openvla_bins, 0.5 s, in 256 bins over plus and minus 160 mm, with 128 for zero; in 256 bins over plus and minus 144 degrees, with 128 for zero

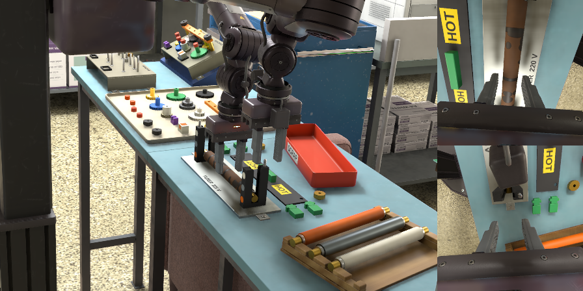R 99 22 1479, -6 92 37, 91 -10 40, 38. L 24 48 1655, -6 92 38, -91 11 -40, 38. Base. Camera 706, 6 -93 -37

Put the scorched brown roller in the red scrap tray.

128 128 128 128 128 128 88 127 136 131 128 128 128 36 128 128 128
